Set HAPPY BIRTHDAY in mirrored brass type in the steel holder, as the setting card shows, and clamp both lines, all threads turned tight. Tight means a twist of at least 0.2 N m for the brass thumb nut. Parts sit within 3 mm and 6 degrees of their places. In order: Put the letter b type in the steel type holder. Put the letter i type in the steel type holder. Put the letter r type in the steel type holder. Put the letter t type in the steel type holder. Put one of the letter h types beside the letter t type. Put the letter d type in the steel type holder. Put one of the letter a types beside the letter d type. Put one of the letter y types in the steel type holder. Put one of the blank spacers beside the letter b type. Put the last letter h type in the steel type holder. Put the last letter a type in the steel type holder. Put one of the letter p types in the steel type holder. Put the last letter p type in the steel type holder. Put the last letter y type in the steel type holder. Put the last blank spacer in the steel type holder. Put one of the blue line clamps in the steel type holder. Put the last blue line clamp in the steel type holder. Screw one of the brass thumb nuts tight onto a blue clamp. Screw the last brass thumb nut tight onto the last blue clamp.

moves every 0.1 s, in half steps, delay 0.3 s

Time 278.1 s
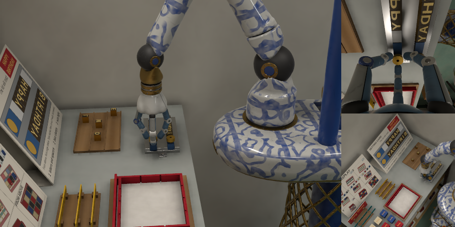C527 R484701600500600500595500470025t500480647i518510647m482510647e529573619

Rt500506497i493495496m508496496
R500500500500508500500t500508497i493495495
R500500500500544500500m507496496
R500500500500582500500i493495496m507495496
R500498500500600500500i492495496
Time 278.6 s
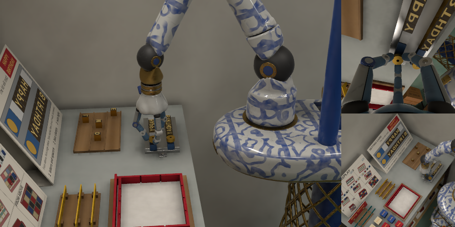C527 R484701600500600500599500484021t500481647i515509647m484509647e529573619

R500498500499602502500t500508497i490495496m508493496
R500498500500602503500t500509496i489494495m509493495
R500498500502602501500
R501498498500600500500
R500498500500600500500m509492495
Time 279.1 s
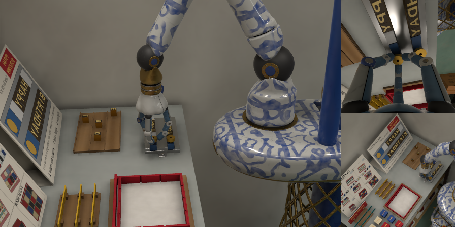C527 R484701600500600499557500418020t500482647i515509646m485509646e530572613

R500498500500602500500
R501498498500602500500
R501498498500600500500
R501498498500600500500
R501498498500602500500e504498471
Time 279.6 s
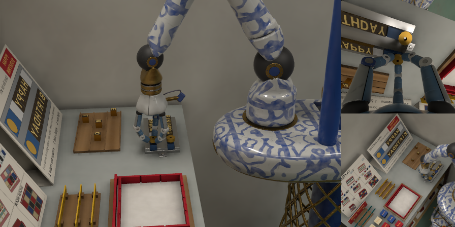C527 R484701600500600500463500407020t500482646i515509646m484509646e530571606

R501498498500602500500i492493495m511493494
R501498498500600500500
R501498498500600500500
R502498497500602500500
R502498497500602500500
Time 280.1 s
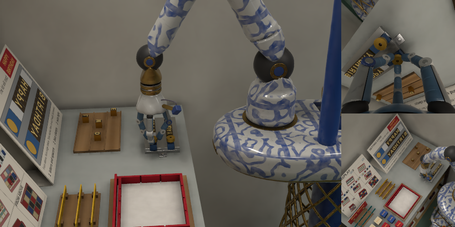C527 R484701600500600500401500488020t500482646i514509646m484509647e530571599

R502498497500600500500
R502498497500600500500
R501498496500602500500
R501498496500602500500
R501498496500600500500
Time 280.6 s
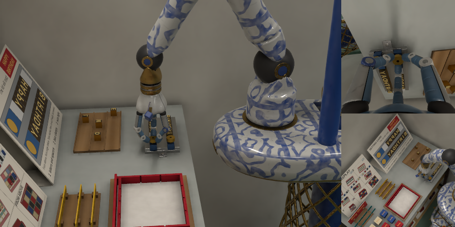C527 R484701600500600500435500576020t500483646i515510646m484510647e531572593

R501498496500600500500
R501498496500600500500
R501498496500602500500e504508461
R499498494500602500500i490491494m509490494
R500498493500600500500t500505498i492493496m507492496
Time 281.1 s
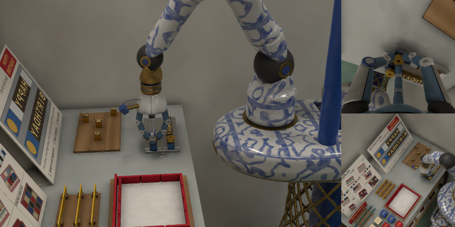C527 R484702600500600500527500596020t500483646i516510647m485511647e531573586

R499498494500600500500t500501500i496498499m502497499
R499498494498586499500t500499500i499501500m499500500
R500498497500514500500t500498500i498502499m498502500
R503500500500438500500t500497500i498502499m497503500
R503500500500404500500t500497500i499501499m497502500
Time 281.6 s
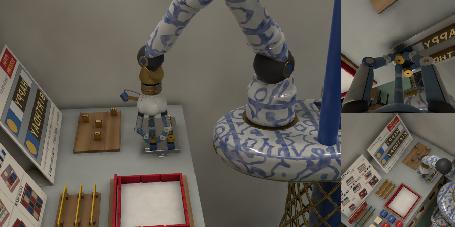C527 R484701600500600500594500535022t500483646i520509648m485510646e531576576

R500500500500398500500t500497500i500501499m497502500
R500500500500398500500
R500500500500398500500i500500499
R502500501500398500500t500499500
R500500503500398500500t500498501m499499501
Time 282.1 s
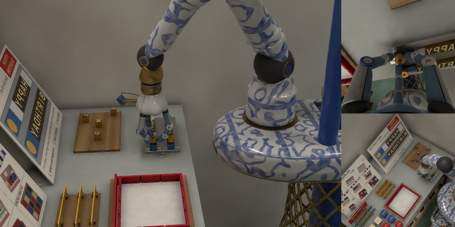C527 R484701600500600500539500592029t500479646i520512647m481513646e531574584

R500498503500400500500t500498500i500499500
R500498500500400500500m499499500
R500500500500398500500
R500500500500400500500
R500500500500400500500
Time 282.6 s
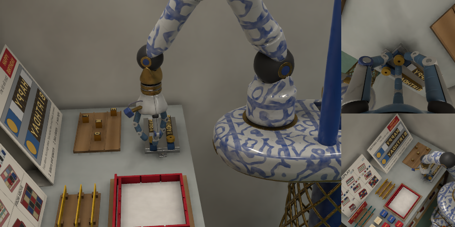C527 R484701600500600500445500584031t500477646i520512647m480512647e531572592

R500500503500400500500
R500500503500398500500
R500500500500398500500
R500500500501400498500
R500498500501400498500
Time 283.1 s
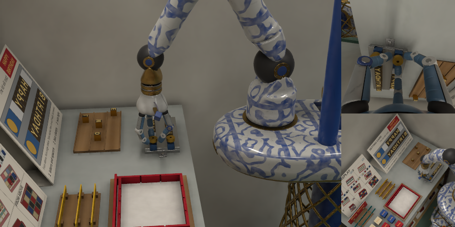C527 R484701600499600500401499511031t500477646i520512647m480512646e531571599

R500500500498400499500
R502500501498400499500
R500500503500398500500
R500500500500398500500
R500500500501400498500
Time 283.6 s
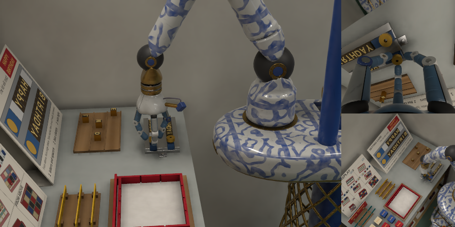C527 R484701600500600500444500417031t500477646i520512647m480512646e530571605

R499500502501400498500
R500500500500398500500
R502500501500400500500
R502500501500400500500
R500500500498398499500t500502500i498499500m502499500
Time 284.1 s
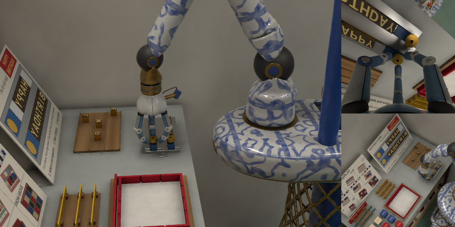C527 R484701600500600500538500408031t500477646i520512647m480512646e530572612

R500500500500400497500t500504500i496498500m504498500
R499500502501406498500
R500500500500442500500t500504500i496497500m504498500
Rt500504500i496497500m504497500
Rt500500501i499499500m501500500
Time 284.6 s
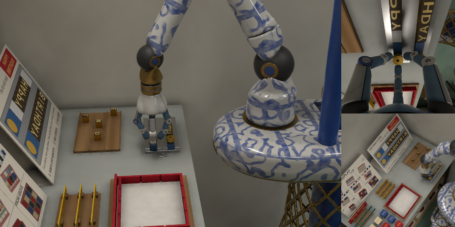C527 R484701600500600500598500478024t500480646i517510647m482510646e529573619

Rt500503499i495497498m504498498
R500500500500508500500t500507496i490494494m509495495
R500500500500546500500t500513493i484490490m516491491
R500500500499586502500t500516491i479488486m520488487
R500498500500604503500t500516492i480489487
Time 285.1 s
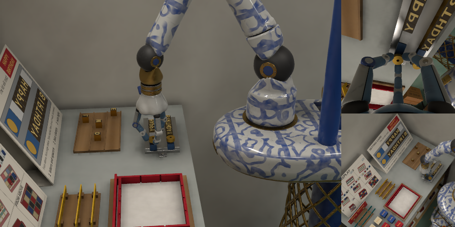C527 R484701600500600500599500485022t500481647i516509647m484509647e529573619

R500498500500606500500
R500498500500606500500i481488488m518487488
R500496500500606500500
R500496500500606500500
R500498500500606500500
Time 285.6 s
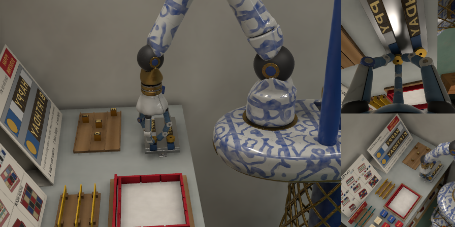C527 R484702600500600500554500416019t500482646i514509646m486509646e530572613

R501498498502608501500
R501496498502606501500
R501496498500606500500
R501498498500606500500
R501496498500606500500
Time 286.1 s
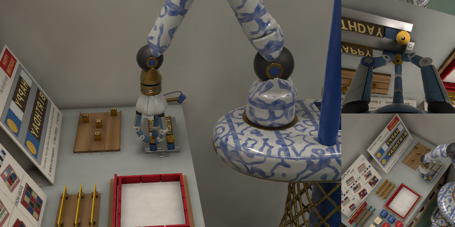C527 R484702600500600500455500411019t500482646i514509646m485509646e530571606

R501496498499606502500
R502498497499606502500e505500469
R502496497500606500500i483488489
R502496497500606500500
R502498497500606500500
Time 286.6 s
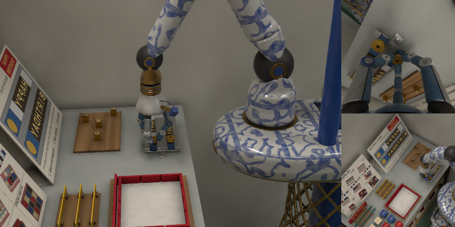C527 R484702600500600500400500503019t500482646i513509646m485509646e530572599

R502496497500606500500
R502496494500606500500
R502498494500606500500i483486488m519486487
R502496494500606500500
R502496494500606500500
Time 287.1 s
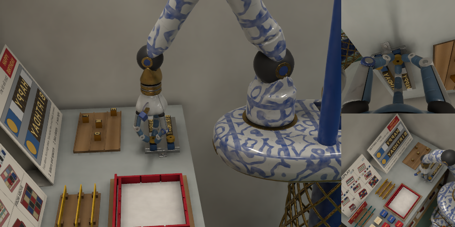C527 R484702600500600500451500587019t500483645i514510646m485510646e531572591

R502498494500602500500
R500496493500584500500
R499496494500564500500
R499496494498550499500i480486487m517483488
R499496494498544499500
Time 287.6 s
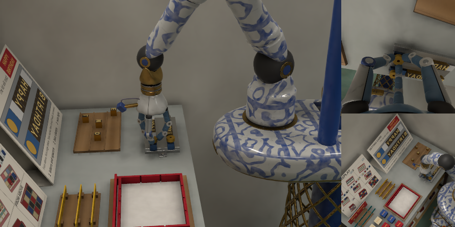C527 R484702600500600501537499593019t500484645i515509646m486511646e531574584

R499496494500540500500i478488487m516483488
R499496494500534500500
R498498496499520502500i476490487m515486490
hold
R498496496500500500500
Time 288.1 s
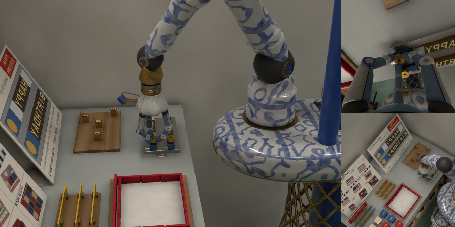C527 R484702600500600500575500566018t500484645i518507647m487509645e531575580

hold
Ri475491486
R500498497500502500500
R498498499500520500500
R498498499500538500500
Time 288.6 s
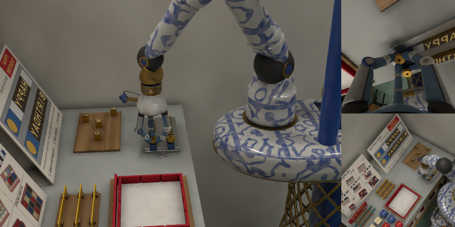C527 R484702600500600500579500562018t500484645i518508647m487509645e531575580

R500498500499546502500
R500498500497548500500
R500498500498548499500t501513493i474492486m514487490
R500496500500544500500
R500496500500528500500t501514493i473494486
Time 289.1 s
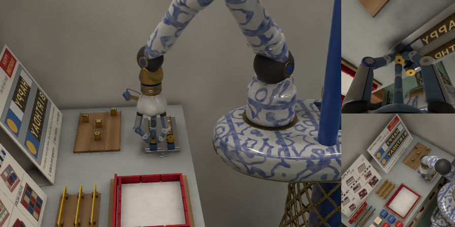C527 R484702600500600500595500532018t500484645i519507647m487509645e531576577

hold
Rt501514493i472496486m512486491
R502498501
R502498501500504500500t501517491i467493481m515483488
R502498501500514500500t501521487i463491476m520481483
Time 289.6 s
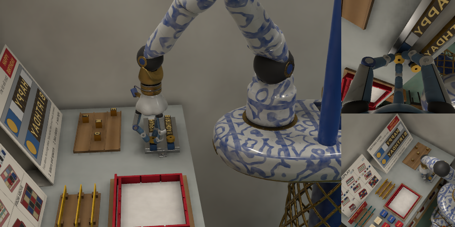C527 R484702600500600500599500511019t500483646i519506647m488509645e531577575

R500498503500526500500t501522487i462491475m521481482e502506484
R500496503500532500500t501522487
R500496503500532500500t502522487i463492476m521480482
R500496503500522500500t502521487i462492476
Rt502521487i462493476
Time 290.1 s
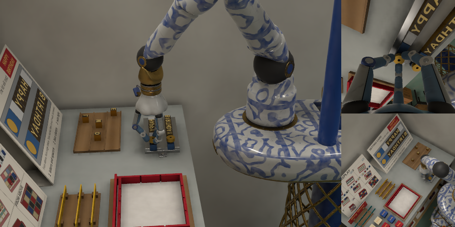C527 R484702600500600500600500496018t500484645i519506646m488509645e531579572

Rt502521487
Rt502521487i462494476m521478482
R502496501500504500500t502521487i462494475
R502496501500514500500t502521488m522477481
R503498500500526500500t502520488m523476479
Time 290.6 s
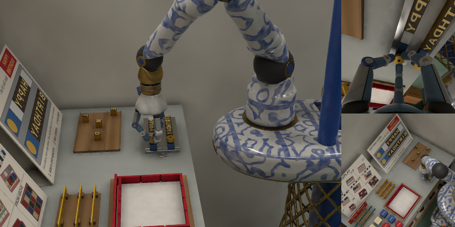C527 R484702601500600500599500487018t500484645i517506646m487510645e531579571

R501498498500532500500t502519489i464495476
R501498498500532500500t502519489i464496476m523475479
R501498498500520500500t502519489i463497476m523473479
Rt502518490i462498476m522472479
Rt502517490i463499476m522471478
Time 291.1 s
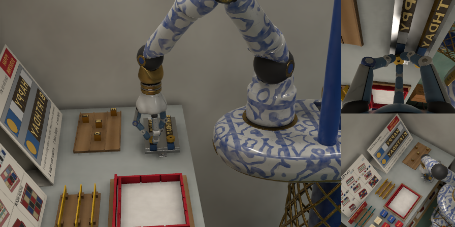C527 R484702601500600500594500466017t500486644i516504646m487513646e531580569

Rt500515491i474488481m527482479
Ri475488482m527483480
Rt500510494i481492488m520487486
Rt500498500i496501498m505495496
Rt500490503i506507502m494501501
